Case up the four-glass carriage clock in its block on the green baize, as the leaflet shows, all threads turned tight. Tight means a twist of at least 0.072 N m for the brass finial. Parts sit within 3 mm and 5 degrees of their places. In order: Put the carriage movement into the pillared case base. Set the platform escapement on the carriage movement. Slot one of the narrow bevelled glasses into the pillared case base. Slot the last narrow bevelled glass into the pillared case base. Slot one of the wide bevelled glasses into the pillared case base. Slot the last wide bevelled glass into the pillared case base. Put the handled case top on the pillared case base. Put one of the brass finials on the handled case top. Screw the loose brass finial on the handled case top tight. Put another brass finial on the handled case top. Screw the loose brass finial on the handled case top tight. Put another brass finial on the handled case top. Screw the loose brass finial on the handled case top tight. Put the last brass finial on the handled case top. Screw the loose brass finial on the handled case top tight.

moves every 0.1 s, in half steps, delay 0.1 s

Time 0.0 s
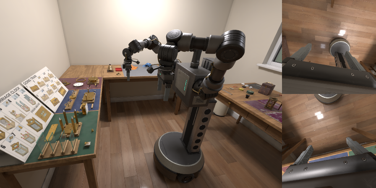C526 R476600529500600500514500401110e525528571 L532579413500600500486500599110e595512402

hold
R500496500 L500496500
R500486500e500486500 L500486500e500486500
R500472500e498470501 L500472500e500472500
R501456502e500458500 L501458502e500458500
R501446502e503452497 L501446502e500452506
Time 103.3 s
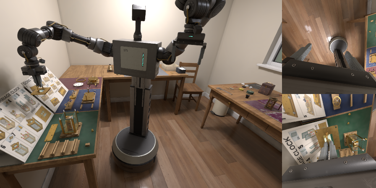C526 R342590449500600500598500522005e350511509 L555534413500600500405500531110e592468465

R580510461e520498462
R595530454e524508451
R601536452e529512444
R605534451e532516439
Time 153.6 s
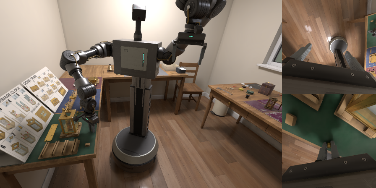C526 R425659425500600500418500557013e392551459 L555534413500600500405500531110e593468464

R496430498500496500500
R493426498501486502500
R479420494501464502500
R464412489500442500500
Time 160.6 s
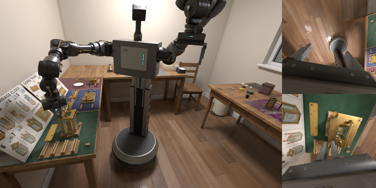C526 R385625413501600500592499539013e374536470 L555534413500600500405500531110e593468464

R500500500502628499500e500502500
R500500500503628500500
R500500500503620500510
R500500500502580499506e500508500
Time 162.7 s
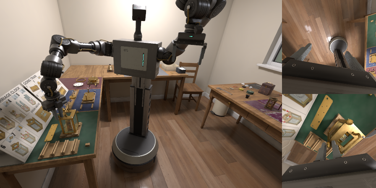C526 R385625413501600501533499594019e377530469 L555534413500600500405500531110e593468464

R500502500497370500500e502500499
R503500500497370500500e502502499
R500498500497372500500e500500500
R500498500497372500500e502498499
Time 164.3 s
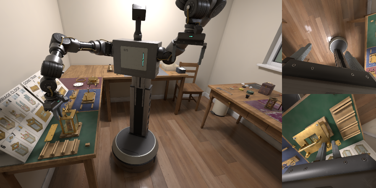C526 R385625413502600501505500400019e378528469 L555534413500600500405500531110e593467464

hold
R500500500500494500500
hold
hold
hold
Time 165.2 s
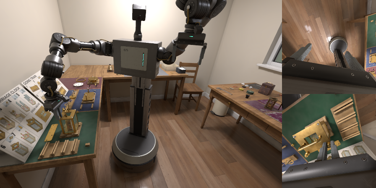C526 R385625413502600500488501401013e378528469 L555534413500600500405500531110e593467464

R500500500503628500500
R500500500503630500500
R500500500503628500500
R500500500503630500500e496516501
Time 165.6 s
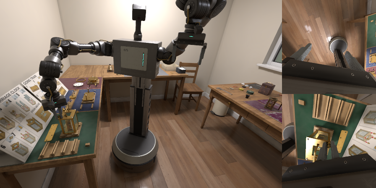C526 R385625413501600500416501446013e375533469 L555534413500600500405500531110e593467464

R500500500503630500500
R501500502503628500500e500502500
R501500502503628500500e498496501
R501500502503628500500e498496501
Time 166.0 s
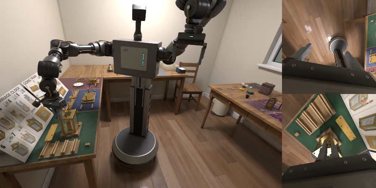C526 R385625413501600501405501531013e375536470 L555534413500600500405500531110e593468464

R501500502503628500500e500498500
R501500502503628500500e500502500
R501500502503628500500e500502500
R501500502503630500500e500500500
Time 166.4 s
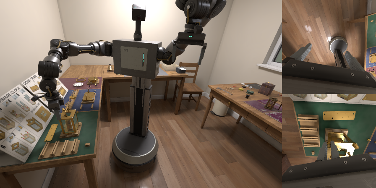C526 R384625413502600500463500593013e375536470 L555534413500600500405500531110e593468464

R501500502503628500500e502500499
R501500502503630500500e502500499
R502500499503630500500e503500497
R502500499503628500500e502500499
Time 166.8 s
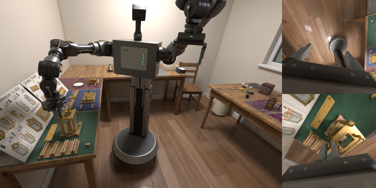C526 R384625413501600500549499587013e374536470 L555534413500600500405500531110e593468464

R502500499503628500500e502500499
R502500499502630499500e500500500
R500500500502630499500e500500500
R500500500502628499500e498500501
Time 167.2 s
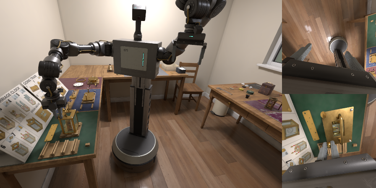C526 R385625413501600500598499518013e375536470 L555534413500600500405500531110e593468464

R500500500502628499500
R500500500502620499510
R500500500502580499506
hold
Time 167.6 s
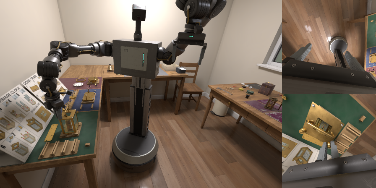C526 R385625413501600500579499439015e374538470 L555534413500600500405500531110e593468464

hold
hold
R500498500
R500498500500500500500
hold
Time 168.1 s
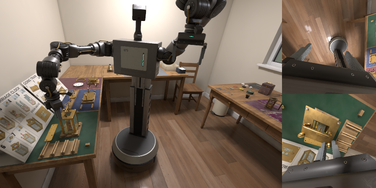C526 R385625413502600500575499434019e374539470 L555534413500600500405500531110e593468464

hold
hold
R500500500500450500500e506484498
R500500500497402500500
R500500500497374500500
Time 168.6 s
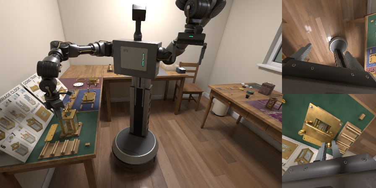C526 R385625413502600500591499459019e375537470 L555534413500600500405500531110e592468465

R498498501497372500500
R501500502498372501500e512470495
R500500500498372501500
R500500500497372500500
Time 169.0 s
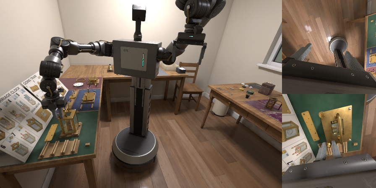C526 R385625413501600500594499535019e375533470 L555534413500600500405500531110e592468465

R500500500499370498500e503490500
R500498500497372500500e500498500
R500498500497372500500e497506500
R498500501497372500500e497506500
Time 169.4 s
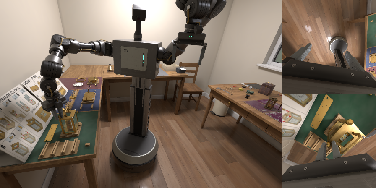C526 R385625413502600500523499597019e376530469 L555534413500600500405500531110e593468464

R500500500497370500500
R501500502498370501500e503496500
R500498500497372500500e500502500
R500500500497372500500e497502503
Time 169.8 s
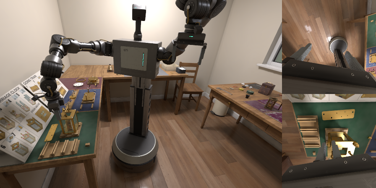C526 R385625413501600501448500585019e377530469 L555534413500600500405500531110e593468464

R497500500497370500500e500498500
R500500500497370500500e502500499
R500498500497370500500e500502500
R500500500497372500500e500500500
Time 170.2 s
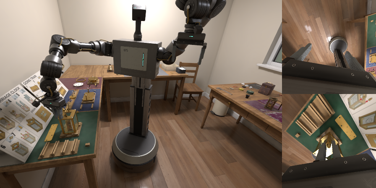C526 R385625413502600500401502513019e377530469 L555534413500600500405500531110e593468464

R500500500497374500500e500498500
R500498500497372500500e502498499
R501500502498372501500e500502500
R500500500498370501500e502500499
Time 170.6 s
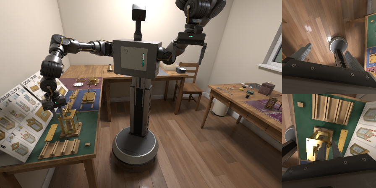C526 R385625413501600500434501425019e377530469 L555534413500600500405500531110e593468464

R500500500499370498500e500500500
R500500500499372498500
R500500500499378498481
R500498500497420500500
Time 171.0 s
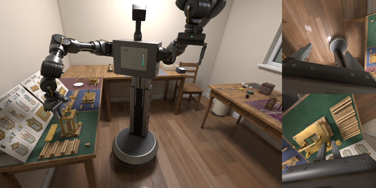C526 R385625413502600501505500400019e377529469 L555534413500600500405500531110e593468464

R500500503500466500500
R500500500500494500500
hold
hold
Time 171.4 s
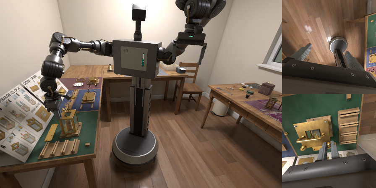C526 R385625413502600501530500404013e378527469 L555534413500600500405500531110e593468464

R500500500500550500500
R500500500501598502500
R500500500503624500500
R500500500503628500500
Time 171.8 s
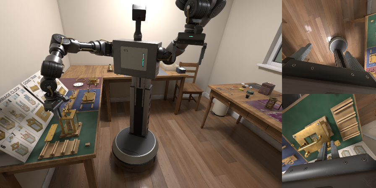C526 R385625413501600501488501401013e377529469 L555534413500600500405500531110e593468464

R500500500503630500500
R500500500503630500500
R500500500502628499500
R501500502500628500500e493512504
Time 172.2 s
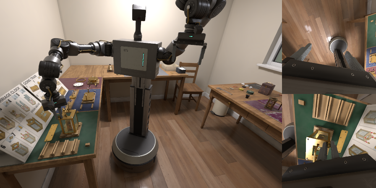C526 R385625413502600501416502446013e375535469 L555534413500600500405500531110e593468464

R501500502503628500500e500498500
R501500502503630500500e504490499
R501500502503630500500
R501500502503628500500e502500499
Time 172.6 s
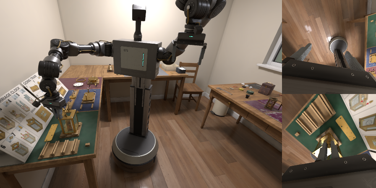C526 R385625413501600500409501542013e374536470 L555534413500600500405500531110e592468465

R501500502503628500500e503498497
R501500502503628500500e502498499
R501500502503630500500e500500500
R501500502503630500500e502502499
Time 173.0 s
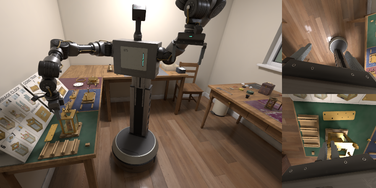C526 R384625413501600500474500597013e375536470 L555534413500600500405500531110e593468464

R501500502503628500500e502502499
R501500502503630500500e502500499
R501500502502628499500e500500500
R501500502502630499500e500502500
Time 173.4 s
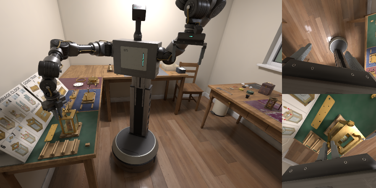C526 R385625413501600500549499587013e375536470 L555534413500600500405500531110e593468464

R500500500503628500500e502502499
R500500500504628499500e502500499
R500500500504628499500e503500497
R500500500502628499500e500498500
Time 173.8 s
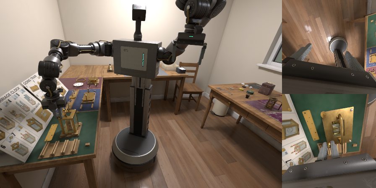C526 R385625413501600501600499508013e375536470 L555534413500600500405500531110e593468464

R500500500502630499500
R500500500502622499510e498510501
R500500500502580499506
hold
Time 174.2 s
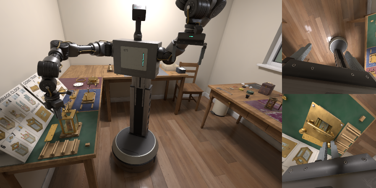C526 R385625413502600501579499439013e374537470 L555534413500600500405500531110e593468464

R500498500500508500500
hold
hold
R500500500500450500500
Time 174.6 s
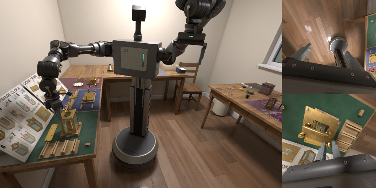C526 R385625413502600501574499433019e374537470 L555534413500600500405500531110e592468465

R500500500497400500500
R502500499497372500500
R501500502497372500500
R500500500497372500500e510468497
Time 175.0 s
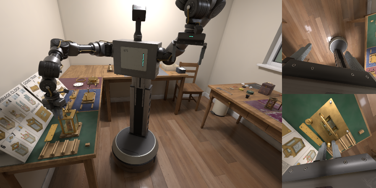C526 R385625413502600500600498491019e375535470 L555534413500600500405500531110e592468465

R498500501497372500500
R500498500498372501500e507484496
R501500502498372501500e502500499
R500500500497372500500
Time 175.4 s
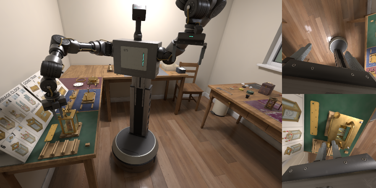C526 R385625413501600500562499579019e376530469 L555534413500600500405500531110e593467464

R498500501499372498500e500500500
R500498500497372500500e500500500
R500498500497372500500e500500500
R500500500497370500500e500502500
